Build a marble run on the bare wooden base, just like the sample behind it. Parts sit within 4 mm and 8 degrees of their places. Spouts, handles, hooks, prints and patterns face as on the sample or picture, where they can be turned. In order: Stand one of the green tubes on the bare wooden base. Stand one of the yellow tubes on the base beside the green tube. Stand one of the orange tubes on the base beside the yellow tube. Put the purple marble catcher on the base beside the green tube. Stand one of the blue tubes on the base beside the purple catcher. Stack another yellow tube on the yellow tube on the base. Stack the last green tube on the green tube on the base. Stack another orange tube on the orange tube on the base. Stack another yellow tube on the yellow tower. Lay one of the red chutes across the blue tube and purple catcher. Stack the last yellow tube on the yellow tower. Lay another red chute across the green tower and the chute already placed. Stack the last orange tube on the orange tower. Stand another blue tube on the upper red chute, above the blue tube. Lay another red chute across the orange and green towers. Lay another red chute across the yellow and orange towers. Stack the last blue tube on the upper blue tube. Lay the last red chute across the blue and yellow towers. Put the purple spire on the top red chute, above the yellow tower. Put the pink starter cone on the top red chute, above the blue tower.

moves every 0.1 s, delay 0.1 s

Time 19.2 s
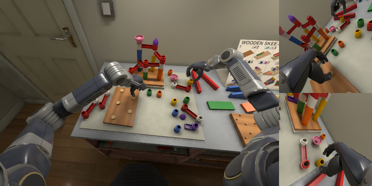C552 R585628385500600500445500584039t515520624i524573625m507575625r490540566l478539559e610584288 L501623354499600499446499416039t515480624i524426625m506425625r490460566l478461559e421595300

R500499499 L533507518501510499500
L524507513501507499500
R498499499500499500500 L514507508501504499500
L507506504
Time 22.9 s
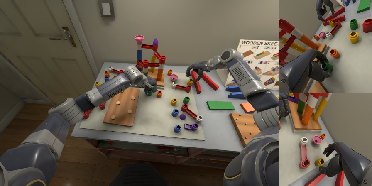C552 R585628385500600500445500583042t515518624i524575625m507575625r490540566l478539560e610584288 L516637362500600500434500425024t516471624i524432625m506432625r490459563l479460557e431597303

L483472493t501480494i499510497m499512496l500500498
L469472487r500500497l500500498e474495495
L458479482t501479493i499511497l500499498e466499488
L453488480t502475491i498512497m500513495r500499497l500499498
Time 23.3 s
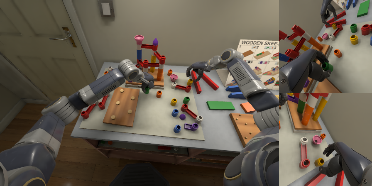C552 R585628385500600500445500583042t515518624i524575625m507575625r490540566l478539560e610584288 L507625358501600501434501425023t516471624i524433625m505433625r490460560l479460554e420595300

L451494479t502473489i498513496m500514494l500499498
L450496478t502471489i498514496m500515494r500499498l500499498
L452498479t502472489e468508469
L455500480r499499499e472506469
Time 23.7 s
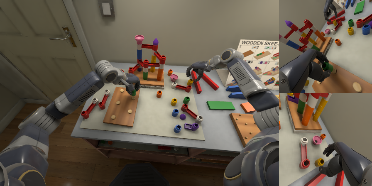C552 R585628385500600500445500583042t515518624i524575625m507575625r490540566l478539560e611584288 L486622349501600501434501425023t516471624i524433625m506433625r490459557l478459552e406600287

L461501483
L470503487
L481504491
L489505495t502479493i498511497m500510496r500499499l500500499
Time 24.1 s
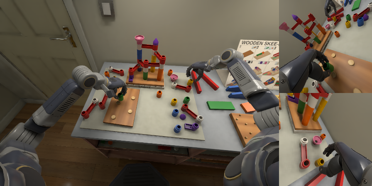C552 R585628385500600500445500583042t515518624i524575625m507575625r490540566l478539560e611584289 L471623343501600501434501425014t515465622i524436624m506437624r490458556l478458551e399603276

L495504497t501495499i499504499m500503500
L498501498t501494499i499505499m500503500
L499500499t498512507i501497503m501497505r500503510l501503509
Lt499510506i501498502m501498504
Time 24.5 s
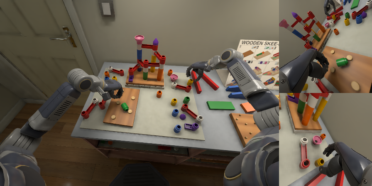C552 R585628385500600500445500583042t515518624i524575625m507575625r490540566l478539560e611584288 L469625342501600500434501425000t516451619i522443623m506445622r490457556l478459551e399604274

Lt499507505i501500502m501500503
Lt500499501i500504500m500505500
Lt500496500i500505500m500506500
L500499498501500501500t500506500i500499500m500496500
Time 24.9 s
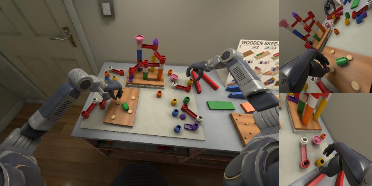C552 R585628385500600500445500583042t515518624i524575625m507575625r490540566l478539560e611584288 L469625342501600500434501425000t515459624i523443625m507446625r490460566l479461559e399604274

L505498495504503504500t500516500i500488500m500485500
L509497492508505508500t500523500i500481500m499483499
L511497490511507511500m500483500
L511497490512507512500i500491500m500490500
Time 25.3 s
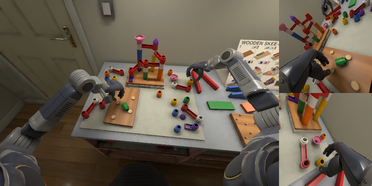C552 R585628385500600500445500583042t515518624i524575625m507575625r490540566l478539560e611584288 L472624341492599509430501429030t515476625i524430626m506432625r490460566l479461559e399603276

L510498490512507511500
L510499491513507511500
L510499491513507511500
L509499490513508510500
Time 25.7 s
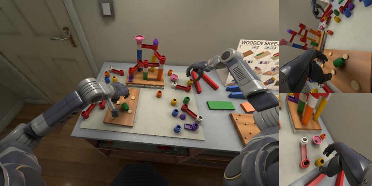C552 R585628385500600500445500583042t515518624i524575625m507575625r490540566l478539560e611584289 L476623338477593529422500437043t515482624i524424626m506424625r490460566l479461559e400602279

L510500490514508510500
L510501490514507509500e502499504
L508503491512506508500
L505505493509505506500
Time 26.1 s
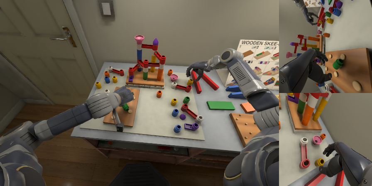C552 R585628385500600500445500583042t515518624i524575625m507575625r490540566l478539560e610584289 L480623335469581549416500446043t515482624i524424626m506424625r490460566l479461559e401601280

L503504496505503503500
L501501498
hold
hold
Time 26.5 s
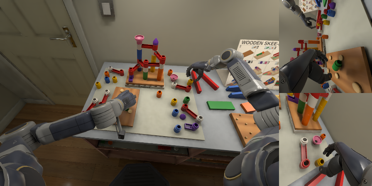C552 R585628385500600500445500583042t515518624i524575625m507575625r490540566l478539560e611584289 L481624334467576556414500449043t515482624i524424626m506424625r490460566l479461559e401602280

hold
L499503499
L499507498
L499508498
L499507499
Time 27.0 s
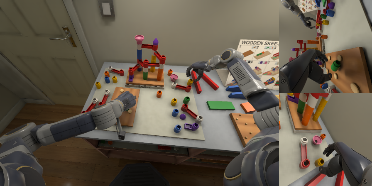C552 R585628385500600500445500583042t515518624i524575625m507575625r490540566l478539560e611584289 L481626333467576555414500449043t515482624i524424626m506424625r490460566l479461559e401603278

L499507499
L500510498
L500513499
L499514499
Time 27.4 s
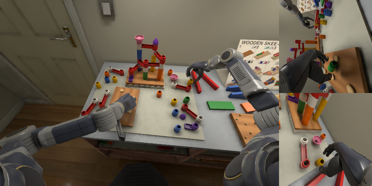C552 R585628385500600500445500583042t515518624i524575625m507575625r490540566l478539560e610584289 L481631333467576555414500449043t515482624i524424626m506424625r490460566l479461559e401605276

L499511499501500500500
L499508499
hold
L499501499
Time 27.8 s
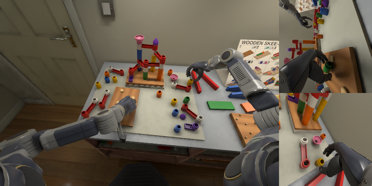C552 R585628385500600500445500583042t515518624i524575625m507575625r490540566l478539560e611584289 L481635334467576556414500449043t515482624i524424626m506424625r490460566l479461559e400606274

hold
Lt500496500i500502500m500501500
Lt500491499i500504499m500504499r500499499l500499499
Lt500498500i500501500m500501500r500499500l501500500
Lt500495500i500503500m500503500
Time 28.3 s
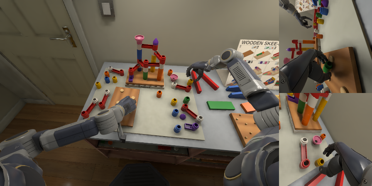C552 R585628385500600500445500583042t515518624i524575625m507575625r490540566l478539560e611584289 L481635334467576556414500449035t515477624i524427625m506426625r490459565l479461559e400606274

Lt500501500r500500501l500500501
Lt500496500l500500499
Lt500499500i500503500m500503500l500499500
Lt500498500i500501500m500501500l501500500
Lt501492498i500505499m500505499r500500498l500500499
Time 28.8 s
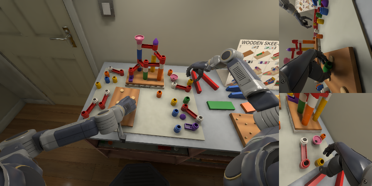C552 R585628385500600500445500583042t515518624i524575625m507575625r490540566l478539560e611584289 L481635334467576556414500449030t515475624i524430625m506430625r490460566l479461559e400606274

Lt501485496i499508498m500507498r500500497l500500497
Lt501485496i499508498l501500497
Lt501486496i499509498m500506498r500500497l501499497
Lr500500497
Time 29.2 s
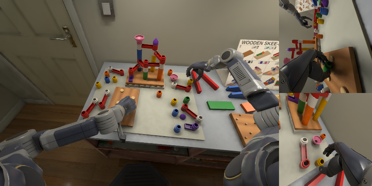C552 R585628385500600500445500583042t515518624i524575625m507575625r490540566l478539560e611584289 L481635334467576556414500449025t515472623i524431625m507432624r490460563l479461557e400606274

Ll500500498
L500495499i499509498m499506498r500500497l500500498
L500486499t502486497l500500498
L502481500497500498500
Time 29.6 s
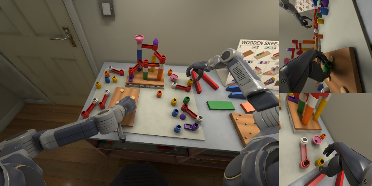C552 R585628385500600500445500583042t515518624i524575625m507575625r490540566l478539560e611584289 L481633334467576556414500449025t515471623i524431625m506432624r490460560l479460554e401605275

L506481501491501495500r500499498l500499498
L509484502487501493500
L512489503485501492500
L513494503485502491500r500499499l500499499e506491514
